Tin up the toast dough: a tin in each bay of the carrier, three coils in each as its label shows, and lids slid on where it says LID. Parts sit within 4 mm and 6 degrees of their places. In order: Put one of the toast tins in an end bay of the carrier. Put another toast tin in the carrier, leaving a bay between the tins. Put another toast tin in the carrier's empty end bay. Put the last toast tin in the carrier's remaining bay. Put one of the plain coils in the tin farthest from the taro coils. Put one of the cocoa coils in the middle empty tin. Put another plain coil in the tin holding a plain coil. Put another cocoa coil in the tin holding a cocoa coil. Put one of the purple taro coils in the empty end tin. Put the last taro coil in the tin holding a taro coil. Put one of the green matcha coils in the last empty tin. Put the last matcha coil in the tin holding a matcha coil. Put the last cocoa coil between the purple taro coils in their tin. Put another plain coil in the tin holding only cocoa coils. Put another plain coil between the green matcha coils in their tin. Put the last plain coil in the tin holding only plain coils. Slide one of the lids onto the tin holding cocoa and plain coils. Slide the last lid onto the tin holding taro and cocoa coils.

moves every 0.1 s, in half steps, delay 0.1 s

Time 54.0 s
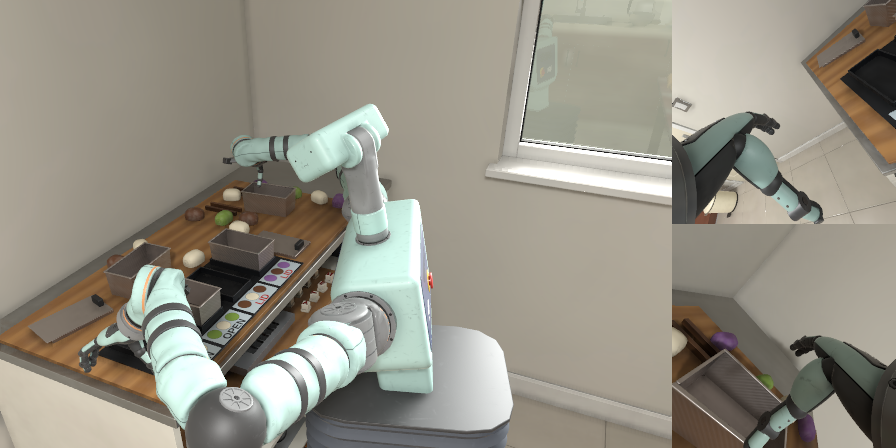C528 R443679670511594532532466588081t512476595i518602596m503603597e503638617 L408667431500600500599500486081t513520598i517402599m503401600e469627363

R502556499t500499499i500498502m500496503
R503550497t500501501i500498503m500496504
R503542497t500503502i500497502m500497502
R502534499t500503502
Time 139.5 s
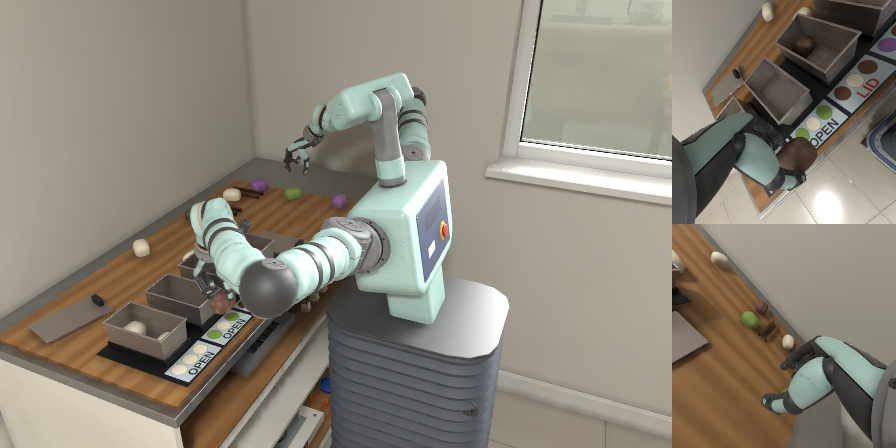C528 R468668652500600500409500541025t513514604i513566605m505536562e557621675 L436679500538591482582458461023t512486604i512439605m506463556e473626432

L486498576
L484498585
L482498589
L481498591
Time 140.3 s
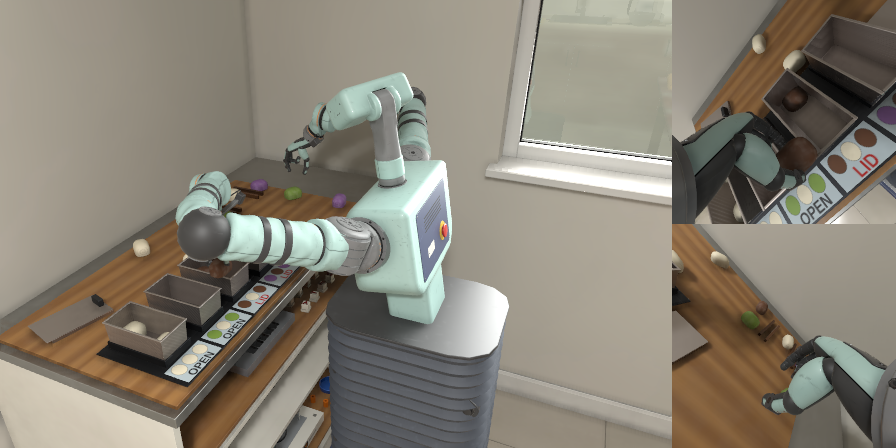C528 R468668652500600500409500541025t513514604i513566605m505536562e557621675 L427679538538591482582458461023t512486604i512439605m506463556e443618461

L487502564500502500500
L490504546
L495506531
L499502514
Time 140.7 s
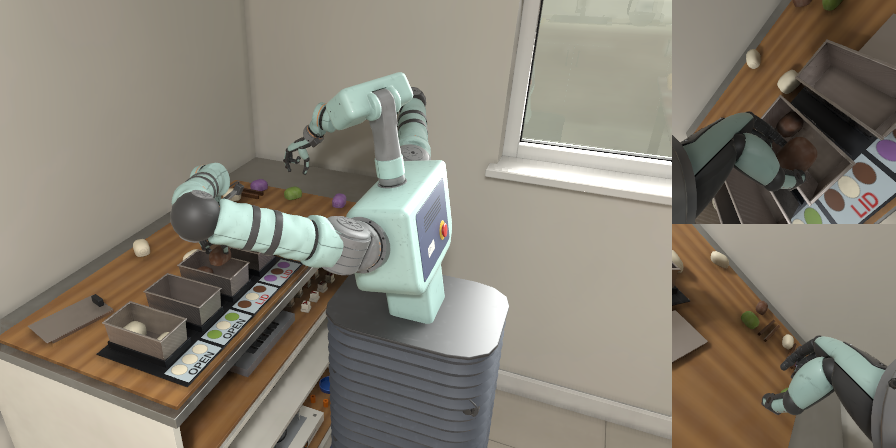C528 R468668652500600500409500541025t513514604i513566605m505536562e557621675 L424681551538590481581457461023t512486604i512439605m506463556e436617476

hold
hold
hold
hold
L500498497
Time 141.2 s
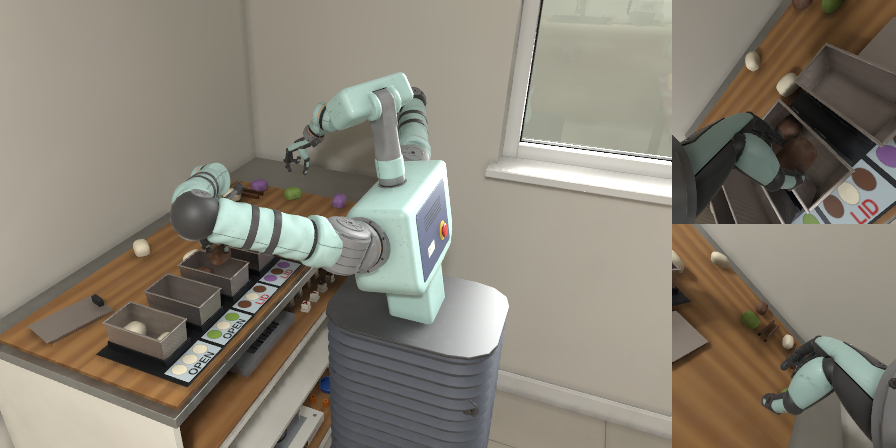C528 R468668652499600500409500541025t513514604i513566605m505536562e558621675 L424681552538591481582458461023t512486604i512439605m506463556e435617478

Lt501495500
L502496496
hold
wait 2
L504512499502498499500
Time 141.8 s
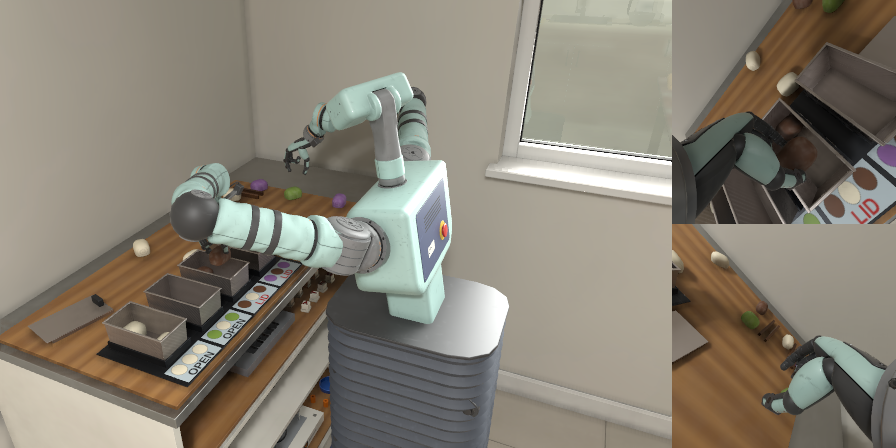C528 R468668652499600500409500541025t513514604i513566605m505536562e557621675 L424681552538591481582458461023t513486604i512439605m506463556e435617477

L507530499
L509546495
L512554492
L513552494
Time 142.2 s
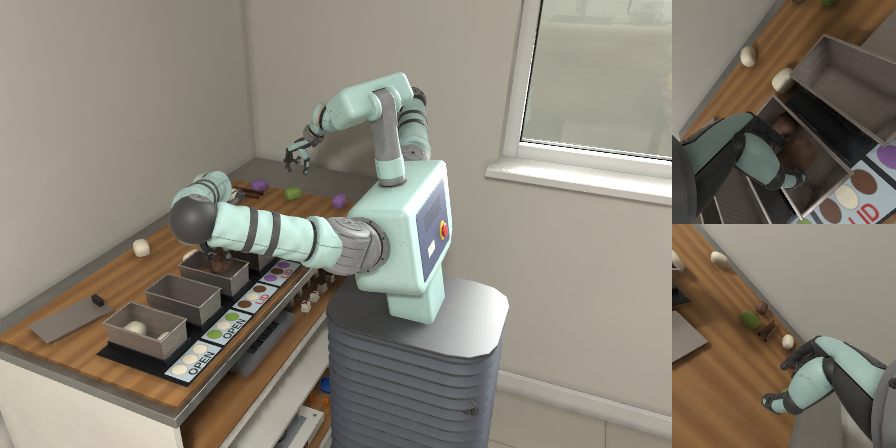C528 R468668652499600500409500541025t513514604i513566605m505536562e557621675 L425688552539590482582457461023t513486604i512439605m506463556e434620478

L512544495
L510532494
L510522494
L512516495
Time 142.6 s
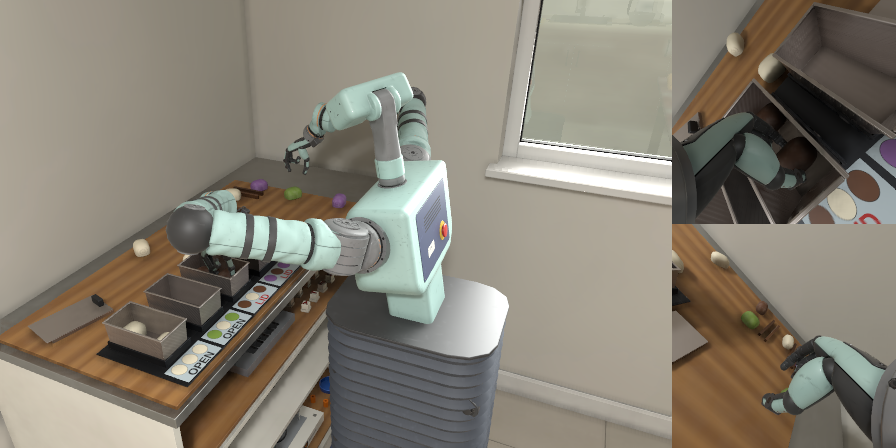C528 R468668652500600500409500541025t513514604i513566605m505536562e557621675 L427698551539590482582457461023t513486604i512439605m506463556e432625478

L512512495
L507506496
hold
hold
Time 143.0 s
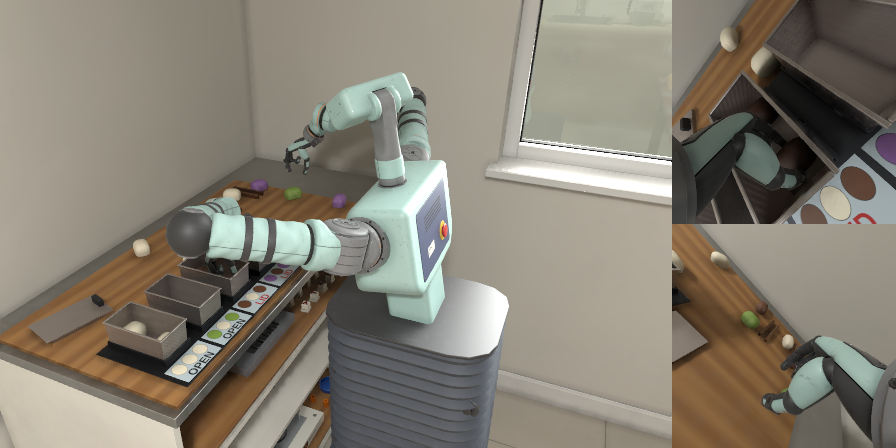C528 R468668652499600500409500541025t513514604i513566605m505536562e557621675 L429702550539590482582457461023t513486604i512439605m506463556e432627478

hold
R492496515501504504500t500494500i500506500 Lt500498500i501503500
R478496535504508507500t500491500i500508500 L502494499t500501500i500501500
R467498553504512510500 L502486499i500499500
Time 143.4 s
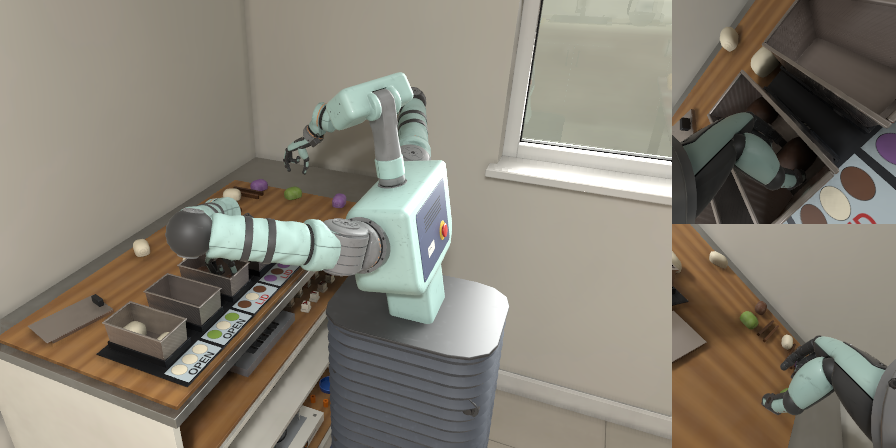C528 R467668654498600500409498542027t512513604i512567605m505536562e557621676 L429702550539590482582457461023t513486604i512439605m506463556e432627478

R459500565505516512500 L502478499t500502500i500498500
R452502573507520515500 L500472500t500501500
R449502579509520516500 L493468501t500499500i500497500m500500503
R449504581509520516500 L487458503t500499500m500500505
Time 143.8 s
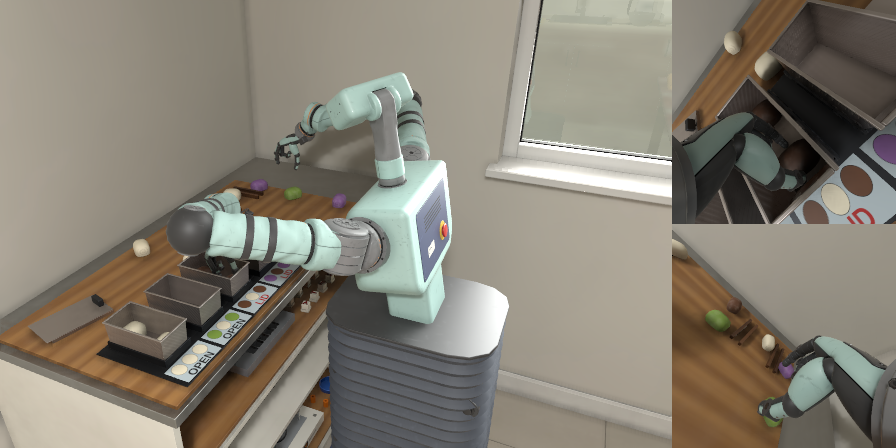C528 R457668668490599504415490552037t512505604i512573605m505536562e553623676 L429698550539591482582458461026t512488605i512437605m506463556e433625477

R448508580510520518500 L482446507501500502500
R448514577512520516500 L484430506502500506500m500500504
R449518576512522516500e452518502 L489414499505500509500
R451522575513522518500e448520501 L490414482507500515500
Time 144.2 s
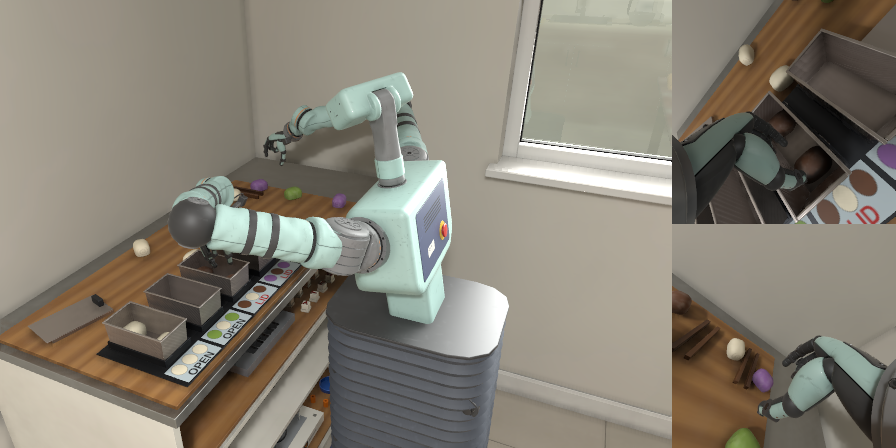C528 R445671686481597513425477563038t512505604i512574605m505536562e546626677 L425686552537591483583460461026t513487605i512435605m506463561e435620477

R454530572514522517500e443524499 L488424462510498521500
R459542560515520514500e443534499 L479442442511498525500
R468552546512516511500 L472460429512498529500e544506419
R478548530508512509500 L470474426512498529500
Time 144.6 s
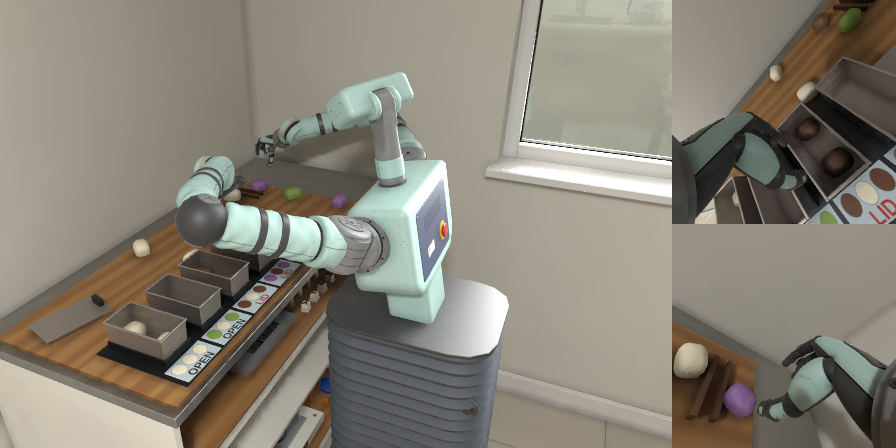C528 R435678702473593525439464571038t512505604i512574605m505536562e535631677 L421670545523597490588475459026t513487605i512435605m506463562e442615465

R492536512507508508500 L472482431511500525500
R500524503 L479492442507500520500
R500504500501502502500 L485496458506498516500
L492498478
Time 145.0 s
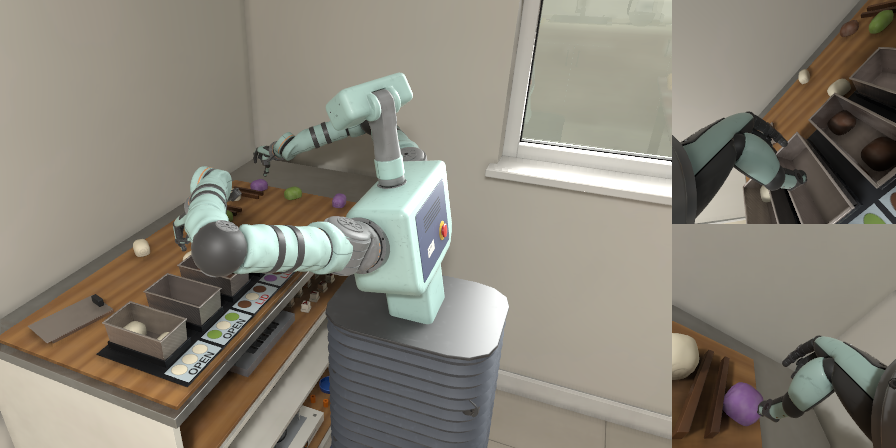C528 R431687707471591530445458573038t512505604i512574605m505536562e530637677 L414667530503600499591496458026t513487605i512435605m506463562e452619448

L498498494500500503500
R503498500
hold
hold
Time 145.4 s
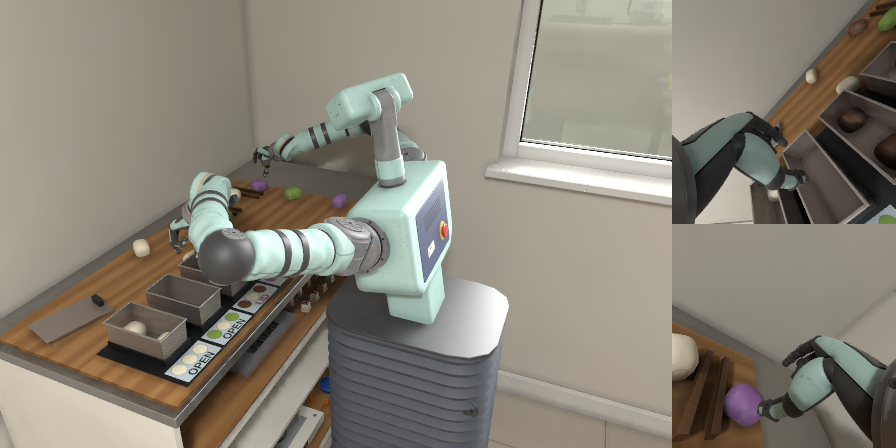C528 R431688707471591531446458573038t512505604i512574605m505536562e529637677 L413667528499600500591501459026t513487605i512435605m506463562e455620446

hold
R503494497
L504498499
hold
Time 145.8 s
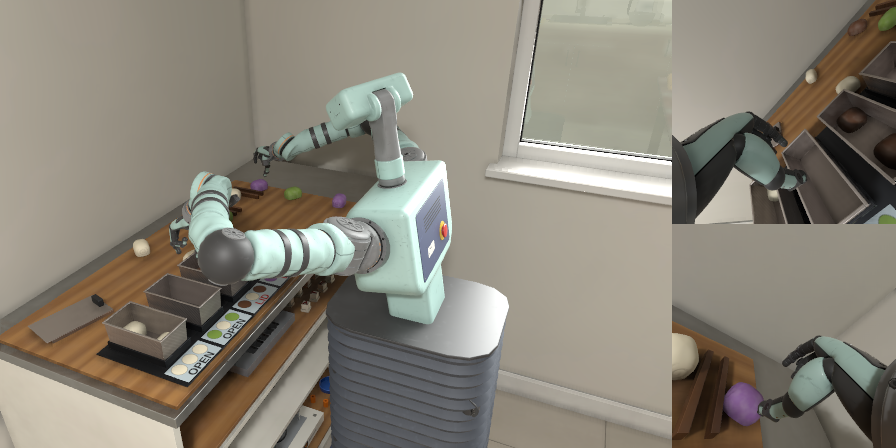C528 R432687707471591531446458573038t512505604i512574605m505536562e530637677 L413667528499600500591501459026t513487605i512435605m506463562e455620446

R502496499
hold
L502496499
R500508500501502502500
R497532503
R492548507500502500500
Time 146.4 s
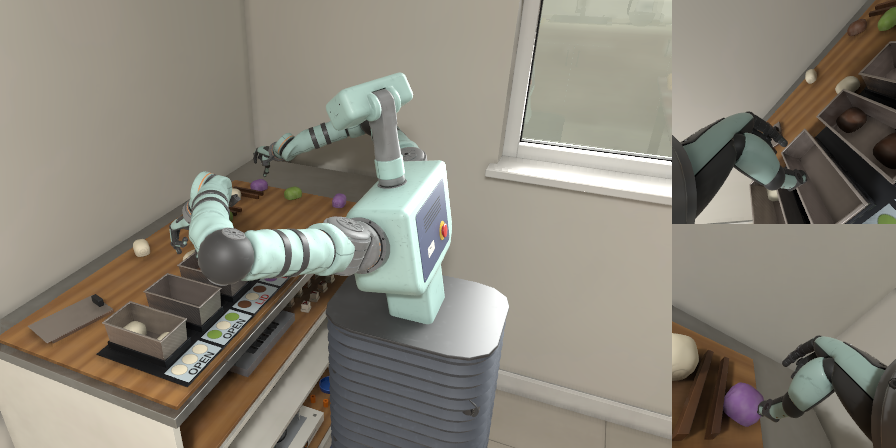C528 R431688707471590531447458573038t512505604i512574605m505536562e529637677 L413667528499600500591501459026t513487605i512435605m506463562e455620446

R491556508500502500500
R494550508
R497538505
R498522501
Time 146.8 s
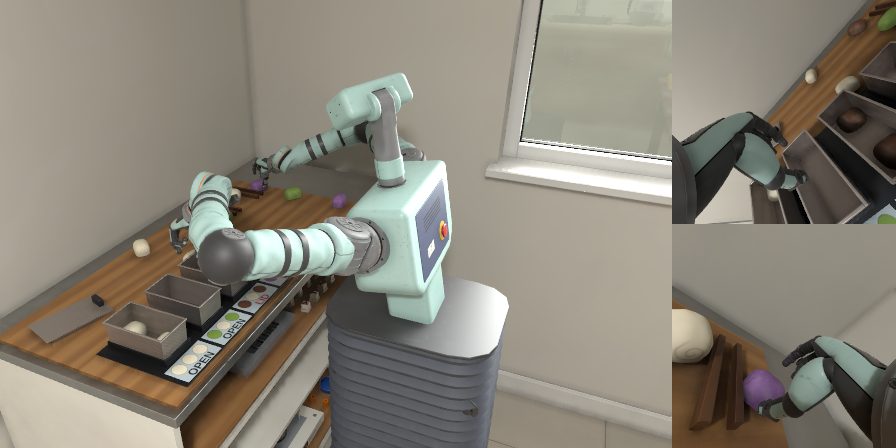C528 R429700709471590531448458574038t512505604i512574605m505536562e525644677 L413667528500600500591500459026t513487605i512435605m506463562e455620446

hold
R502498499
hold
hold
hold
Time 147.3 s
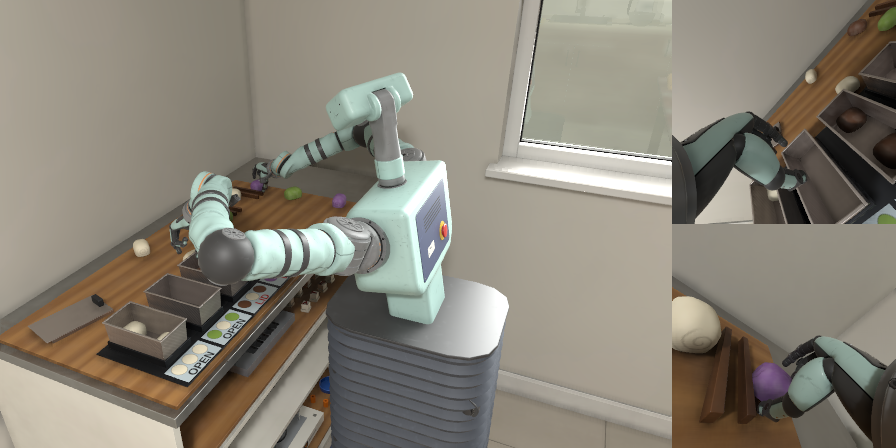C528 R429703709471590532448457574038t512505604i512574605m505536562e524646676 L413667528500600500591500459026t513487605i512435605m506463562e455620446

Rt500505500i500496500
Rt500507500i500493500
hold
Rt500505500i500494500
Rt500504500i500495500
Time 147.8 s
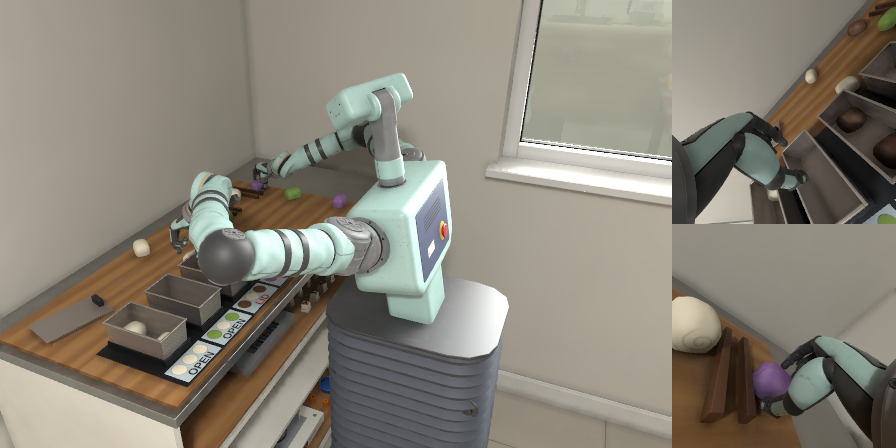C528 R429703709471590532448457574029t512510604i513567605m505536562e524646676 L413667528500600500591500459026t513487605i512435605m506463562e455620446

Ri500495500
Rt501500500i500499500
Rt501504500i501496500m500500499
Rt501505500m500500497
Rt500506500i501495500
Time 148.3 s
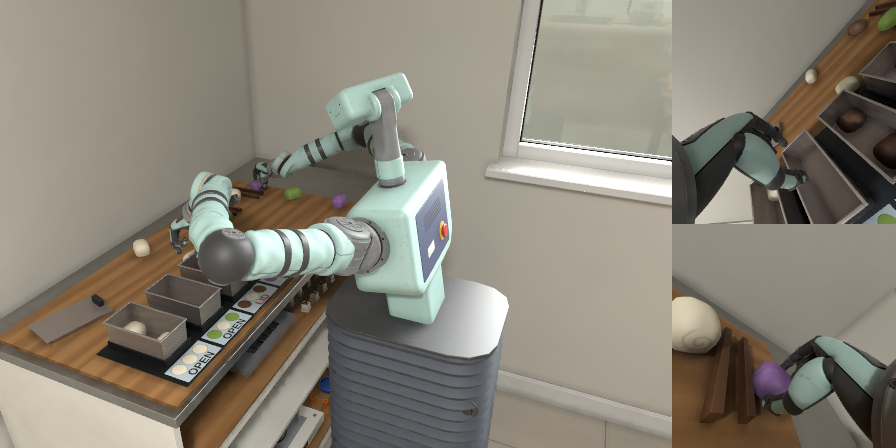C528 R429703709471590532448457574026t513512604i513564605m505536562e524646676 L413667528500600500591500459026t513487605i512435605m506463562e455620446

Ri500494500m500500497
Rt500506499i500494499m500500497
hold
Rm500500498
hold
R502494499
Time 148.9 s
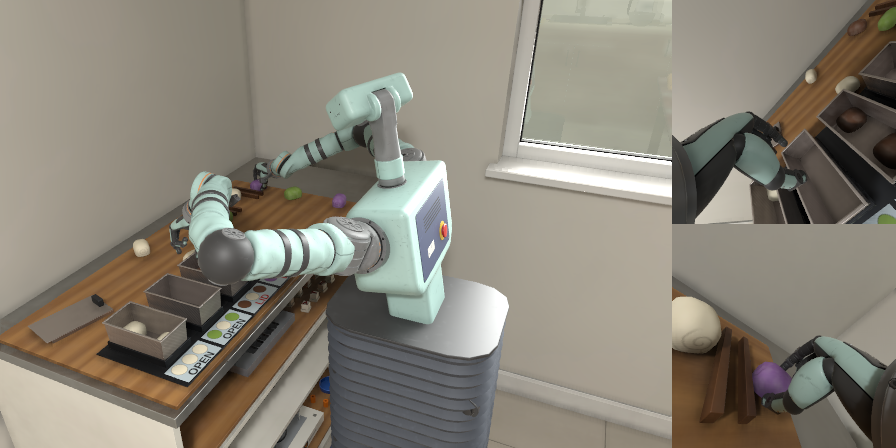C528 R429703709471590532448457574023t513514604i513563605m505536557e524646676 L413667528500600500591500459026t513487605i512435605m506463562e455620446

R502486499
R503476500
R504464499
R503450497500498500500
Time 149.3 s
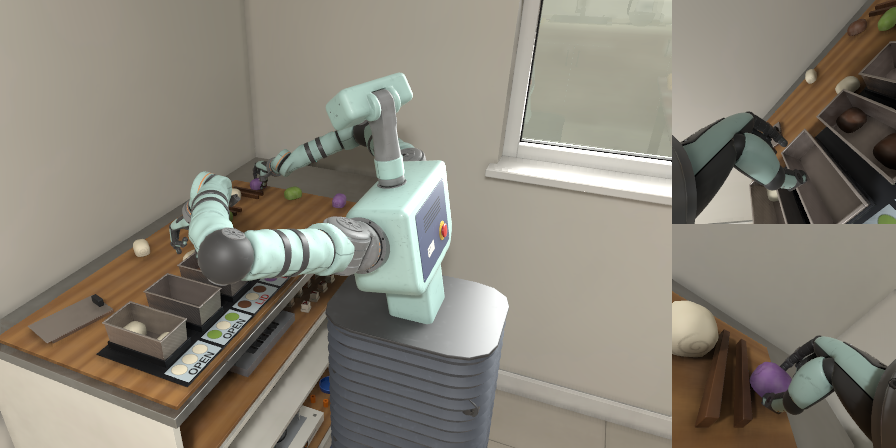C528 R429701709471590531447458574023t513514604i513562605m505536556e524645676 L413667528500600500591500459026t513487605i512435605m506463562e455620446

R502438496
R503432482500494500500e510464499
R503434458500492500500
R502444432500490500500
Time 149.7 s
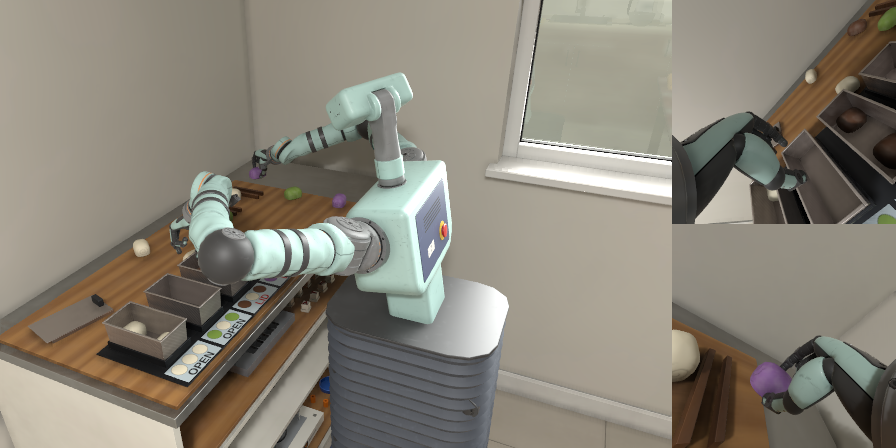C528 R429689708470590531446458572023t513514604i513562605m505536556e527639677 L413667528500600500591500459026t513487605i512435605m506463562e455620446

R500458412500488500500 L502498499
R501468401500488500500
R500476397500488500500
R502484395500488500500e482484492
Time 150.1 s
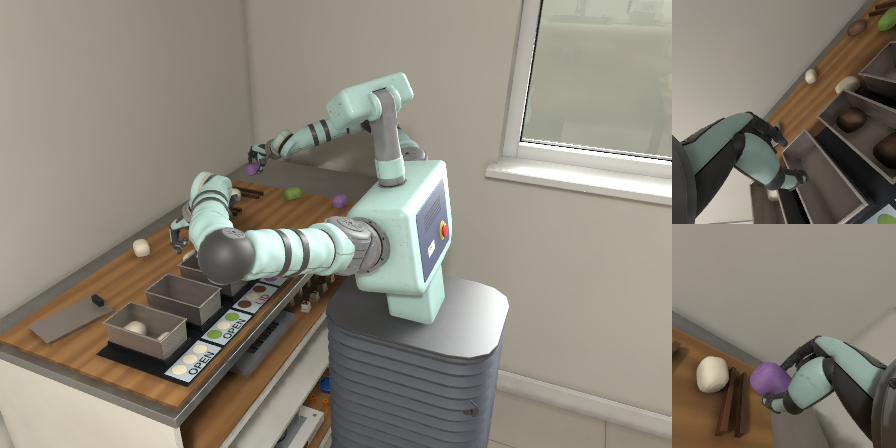C528 R429680690468590528440457567023t513514604i513562605m505536556e529634677 L413667528500600500591500459026t513487605i512435605m506463562e455620446

R503488394499488498500
R502490395499488498500
R500494394500488500500
R500494394500488500500
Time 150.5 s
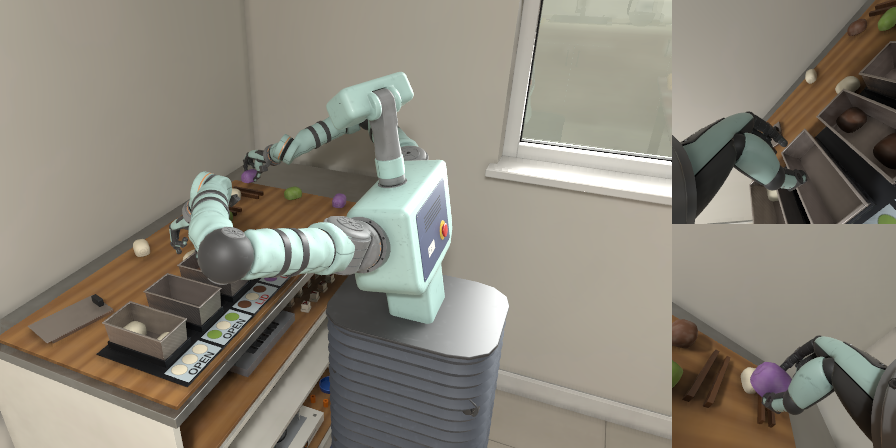C528 R429677667466590525434457562023t513514604i513562605m505536556e525631675 L413667528500600500591500459026t513487605i512435605m506463562e455620446

R502496395499488498500e457494481
R502496395500488500500e449496475
R503498397500488500500e445498471
R502498395499488498500e443496465
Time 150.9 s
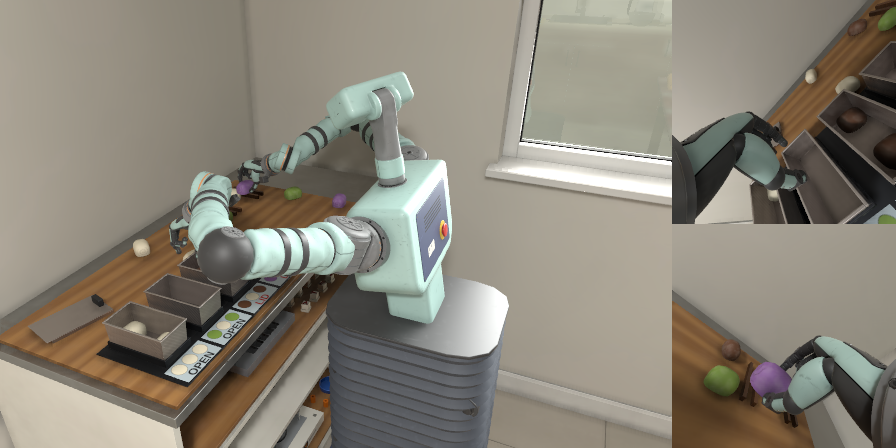C528 R429677643463590523429457555023t513514604i513562605m505536556e515631670 L413667528500600500591500459026t513487605i512435605m506463562e455620446

R502498395499488498500e442496460
R504498395498488501500e442500458
R504500395498488501500e440500449
R503500397500488500500
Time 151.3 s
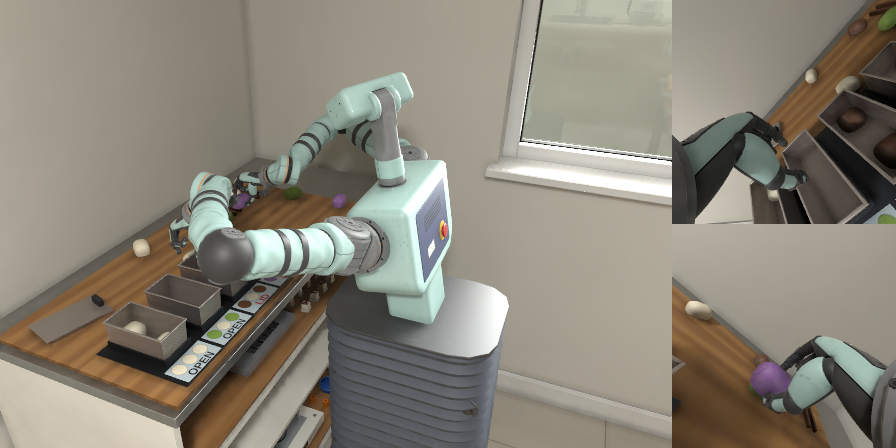C528 R429677620462590519424458549023t513514604i513562605m505536556e503630662 L413667528500600500591500459026t513487605i512435605m506463562e455620446

R501502398500488500500
R503504402500488500500
R504504410500490500500
R504506428497490500500
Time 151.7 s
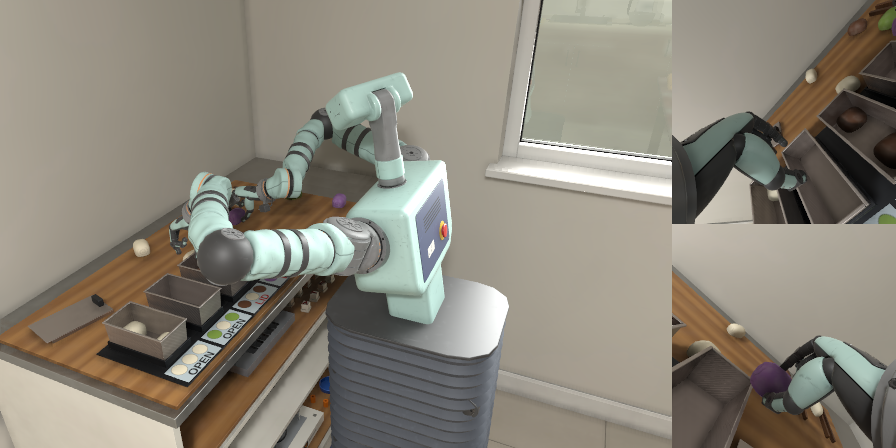C528 R428679597460590516420457542022t513514604i513562605m505536556e490630648 L413667528500600500591500459026t513487605i512435605m506463562e455620446

R504510449497492500500
R503508473
R503502492500498500500
hold
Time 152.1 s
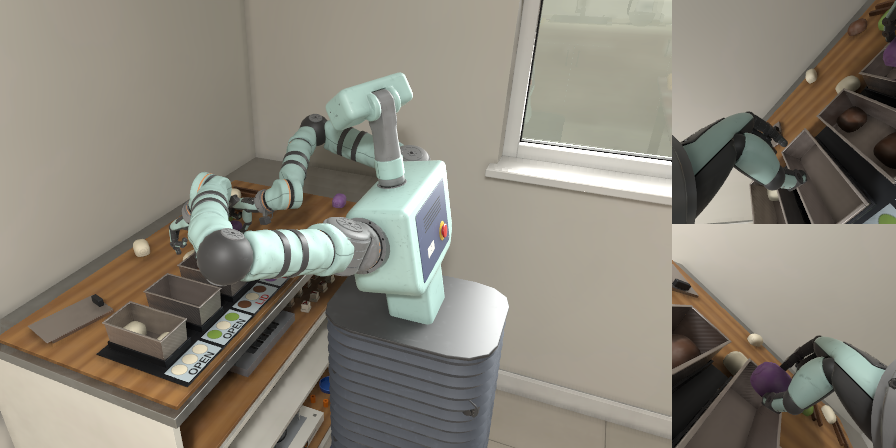C528 R428681585460591513418458538022t513514604i513562605m505536556e484631640 L413667528500600500591500459026t513487605i512435605m506463562e455620446

R503496500
hold
R504504502
R501518504
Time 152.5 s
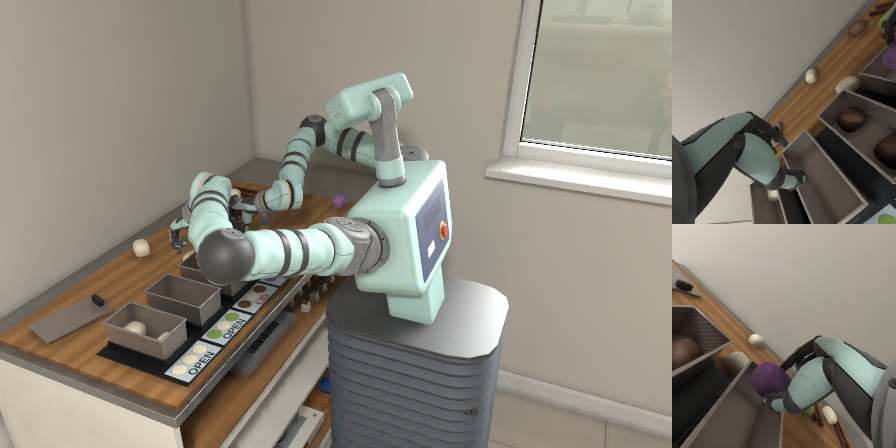C528 R428681584460591513417458537022t513514604i513562605m505536556e484631640 L413667528500600500591500459026t513487605i512435605m506463562e455620446

R500534506e496524501
R495550507t499505500i501495500m500501499e493532498
R494554505498500501500e493538498
R494548505
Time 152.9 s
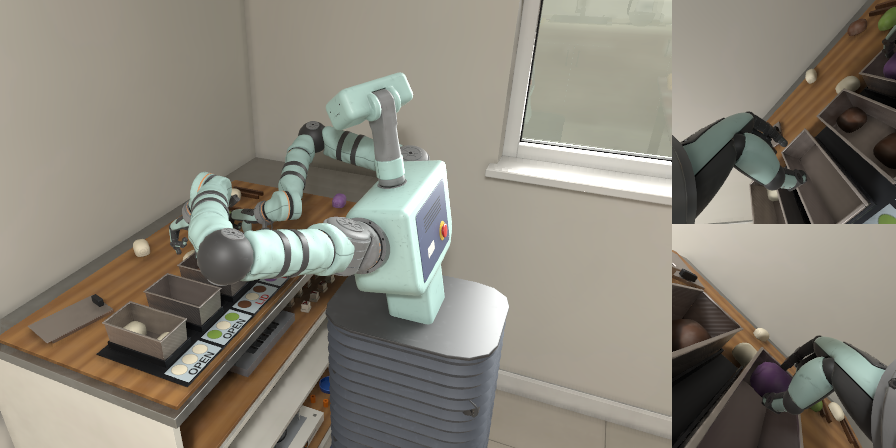C528 R427691585460591513417458537023t512514604i513562605m505537556e483636640 L413667528500600500591500459026t513487605i512435605m506463562e455620446

R495536504t500507499i500494499
R495526504
R494516505
R492512507
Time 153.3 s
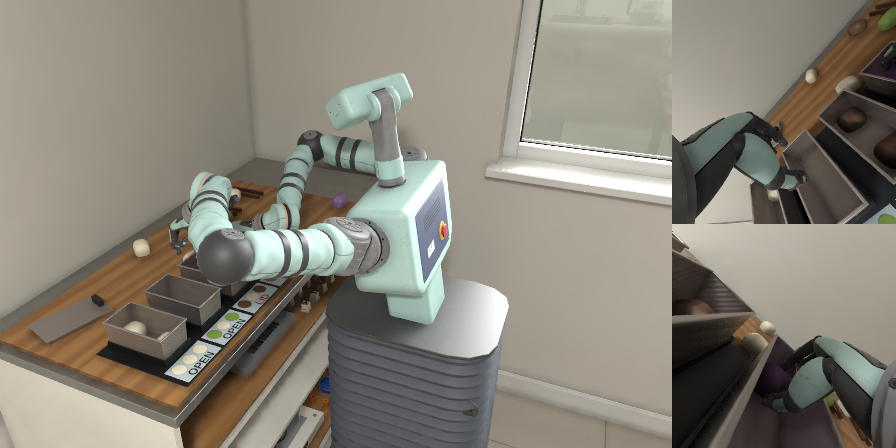C528 R425699586459590513418458538022t512515604i513561605m505537555e482643639 L413667528500600500591500459026t513487605i512435605m506463562e455620446

R495508504
hold
hold
R503496500
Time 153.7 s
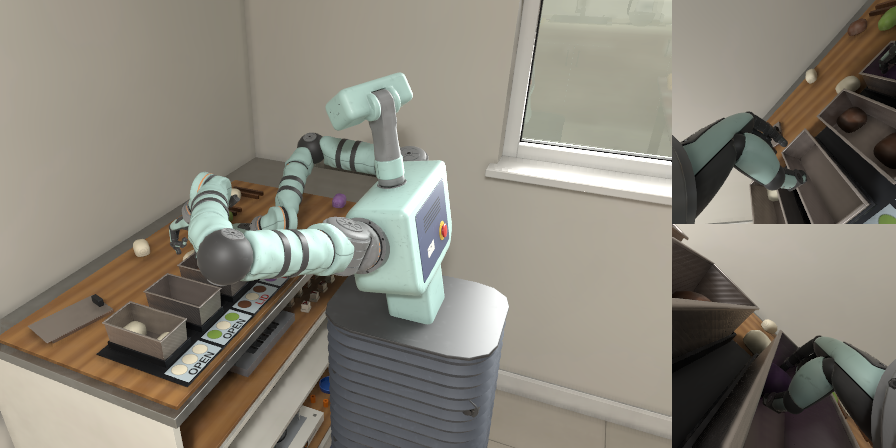C528 R424701587459591513418458538022t512515604i513561605m505537555e482645639 L413667528500600500591500459026t513487605i512435605m506463562e455620446

hold
hold
hold
R503498503
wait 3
Rt501503500i501497500
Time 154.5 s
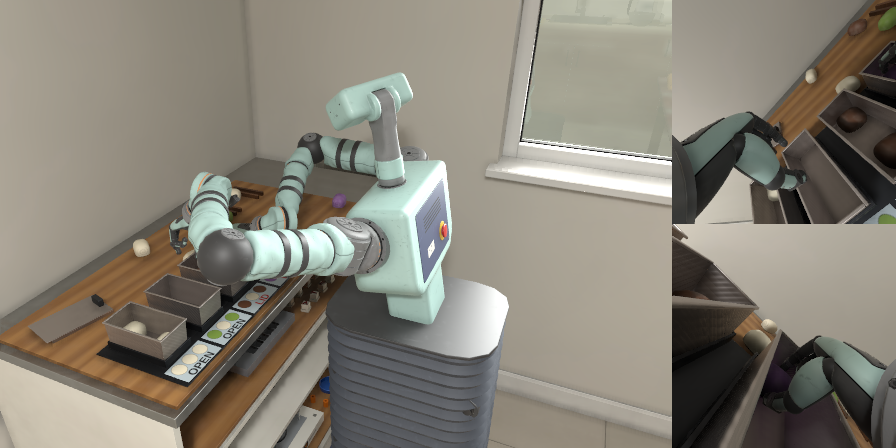C528 R424701587459591512418458538022t512515604i513561605m505537555e482645640 L413667528500600500591500459026t513487605i512435605m506463562e455620446

R503494500t500499500i500500501
R503486500i500501500
R504476502t500498500i500501500
R507468499i500502499
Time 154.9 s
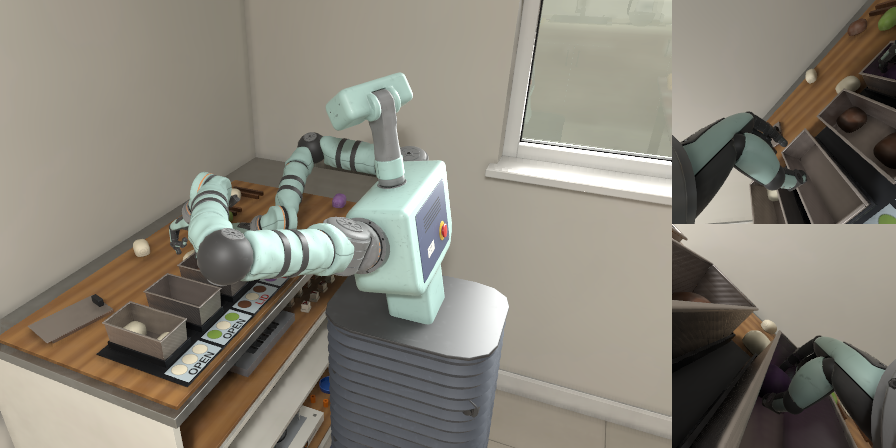C528 R424700587459591512418458538024t512514604i513562606m505537555e482644640 L413667528500600500591500459026t513487605i512435605m506463562e455620446

R513462497t500499500i500503500m500499503e502474499
R522454492m500500505e502466496
R526444490t501500500m500500505
R520446496500500497500m500500504
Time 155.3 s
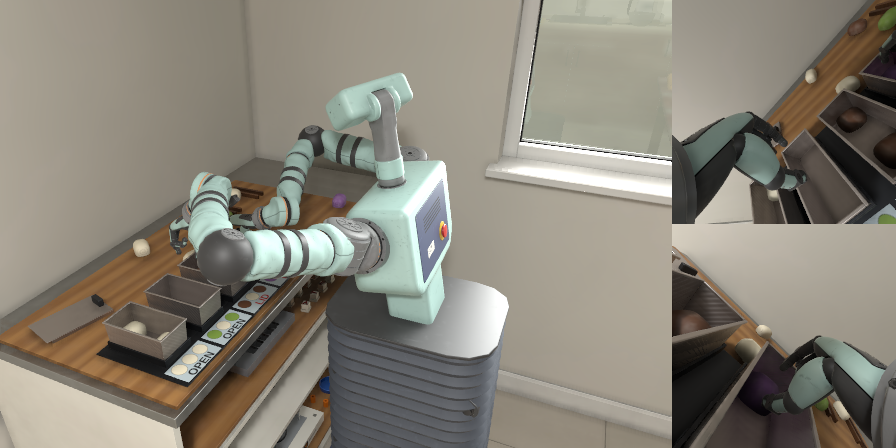C528 R426692586459590512418458538025t512513604i513565605m505537558e483638640 L413667528500600500591500459026t513487605i512435605m506463562e455620446

R515454505498498494500
R524466527496498490500
R535476549495498485500m500500501
R548482567494496484500
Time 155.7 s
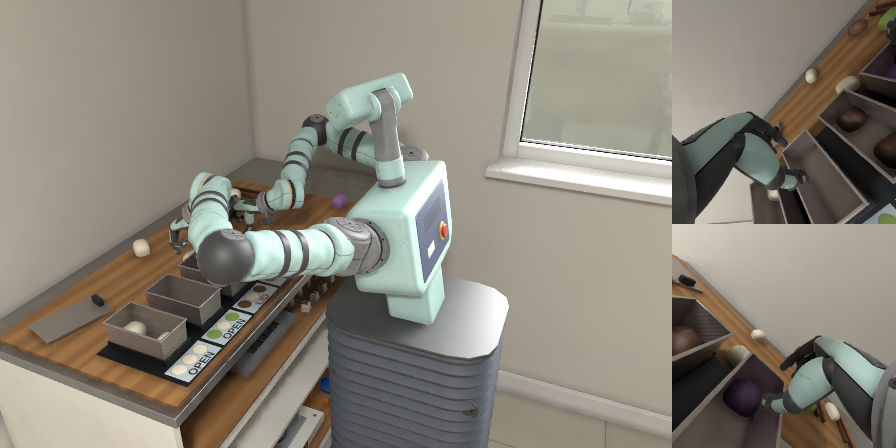C528 R431683588463592511415462537025t513513604i513565606m505537562e486632644 L413667528500600500591500459026t513487605i512435605m506463562e455620446

R557488581494496481500 L504496502500500500500
R562492587493496480500
R562494587492496478500
R562496587494494478500
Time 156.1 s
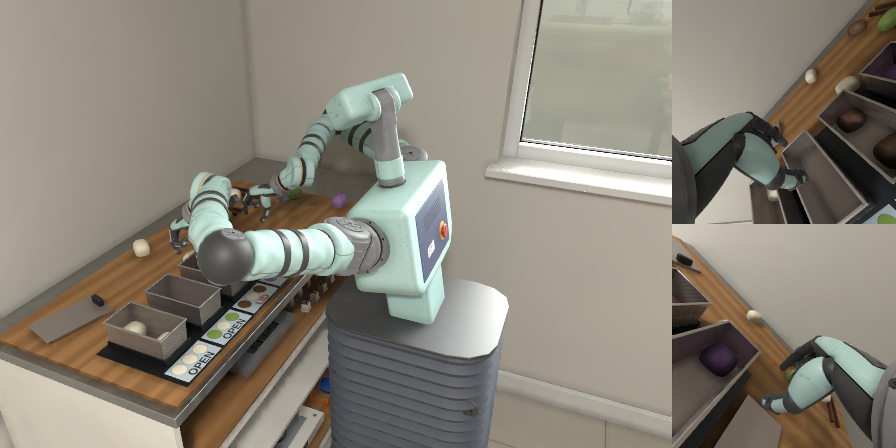C528 R442680604476597505410476536026t513513604i513565606m505537562e503629662 L413667528500600500591500459026t513487605i512435605m506463562e455620446

R563498588494494478500
R563498588494496478500
R562498587494496478500
R561498585494496478500
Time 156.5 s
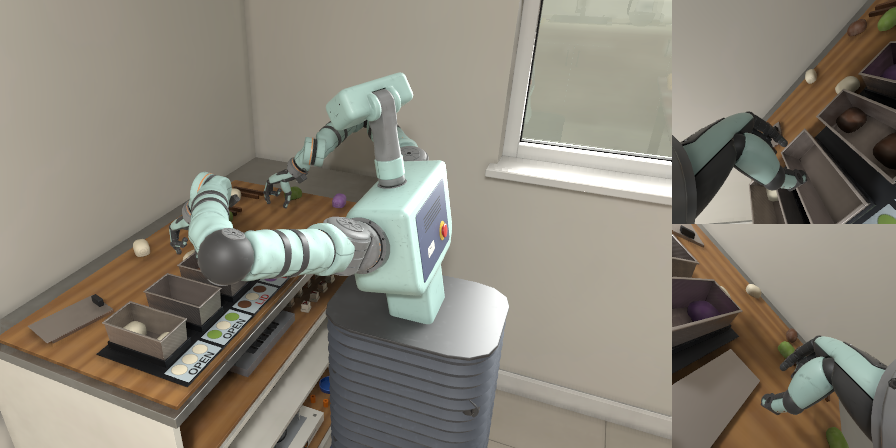C528 R456680623491600500406492533026t513513604i513565606m505537562e528629675 L413667528500600500591500459026t513487605i512435605m506463562e455620446

R559496586496496477500
R560496588496494477500
R561498585494494478500
R561498585497494479500
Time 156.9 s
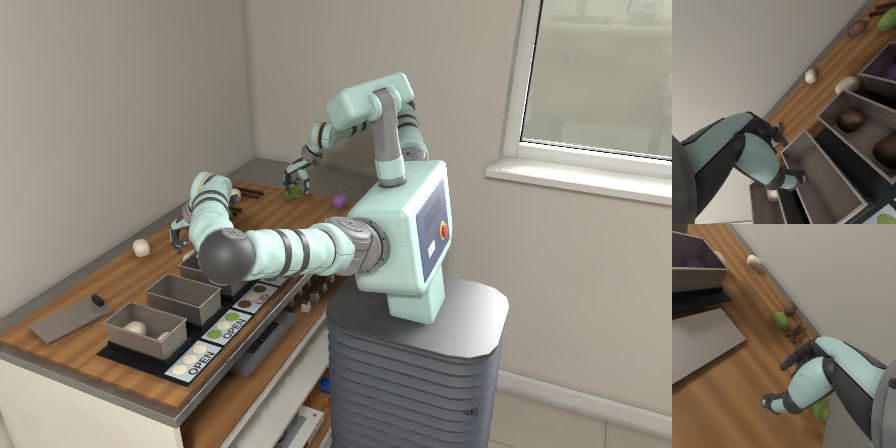C528 R470680643508600495405509529026t513513604i513565606m505537562e552627678 L413667528500600500591500459026t513487605i512435605m506463562e455620446

R561498585497494479500
R561500585496494477500
R561506585497494476500
R557512578499494477500
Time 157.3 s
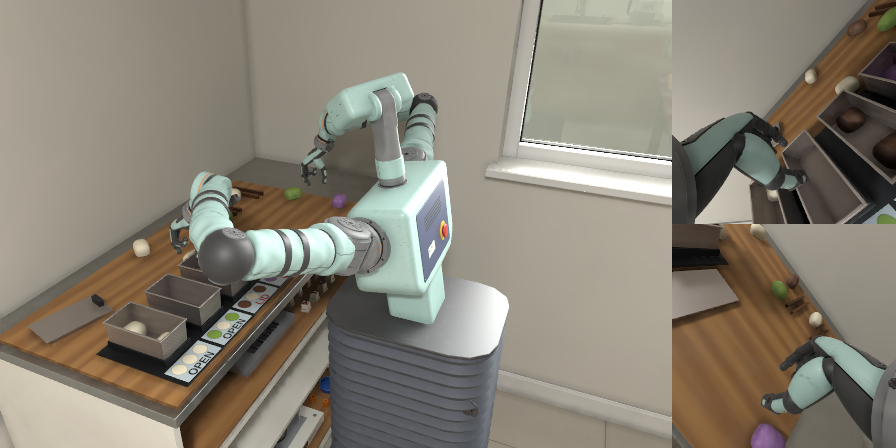C528 R484681662524597492406525525026t513513604i513565606m505537562e568626675 L413667528500600500591500459026t513487605i512435605m506463562e455620446

R550518570499494480500
R536526551498496483500
R522530528499496487500
R509520511
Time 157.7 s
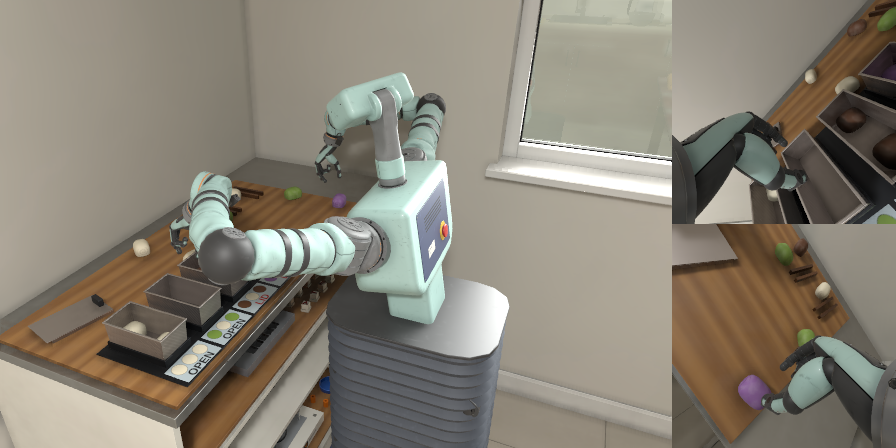C528 R495685677538592491410540520026t513513604i513565606m505537562e572626674 L413667528500600500591500459026t513487605i512435605m506463562e455620446

R503504500
hold
hold
hold
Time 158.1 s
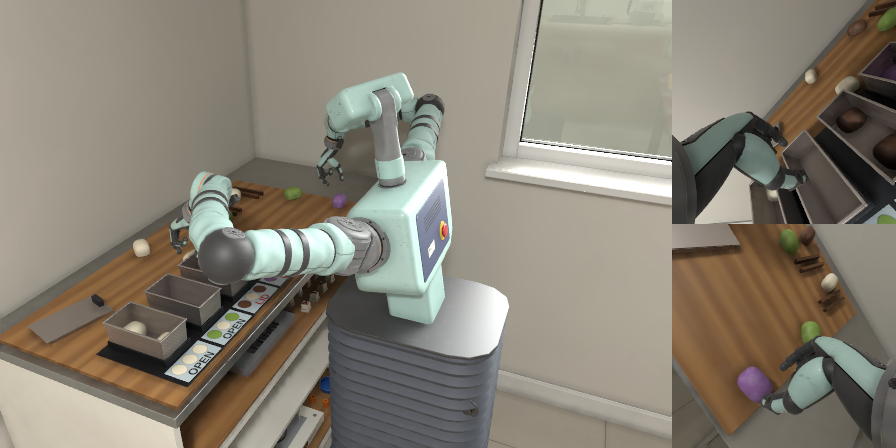C528 R496688678541591491411542519026t513513604i513565606m505537562e572626674 L413667528500600500591500459026t513487605i512435605m506463562e455620446

hold
hold
R500498497
hold
R500496497
